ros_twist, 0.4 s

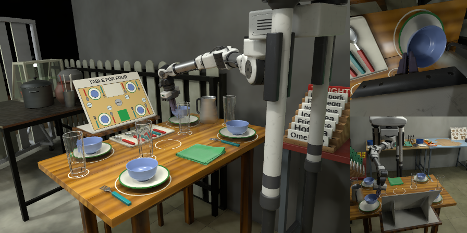R 899 -185 843, 2 -24 -97, 9 -97 24, 4. Base. Camera -231 838 1216, 71 -65 -27, -68 -73 -5

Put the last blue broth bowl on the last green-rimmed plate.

twist: {linear: {x: 0.008, y: -0.023, z: -0.075}, angular: {x: -0.01, y: 0.00, z: -0.11}}
gripper: {position: 0.000}
cmd_vel: {linear: {x: 0.000, y: 0.000}, angular: {z: 0.000}}
